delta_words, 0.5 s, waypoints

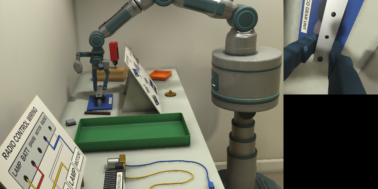R -252 593 1781, -8 100 0, -99 -8 -7, 27. Base. Camera 657, -2 34 94, 100 5 0

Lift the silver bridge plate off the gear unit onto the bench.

R right 26 away 71 ccw 8 close 27 B500500500
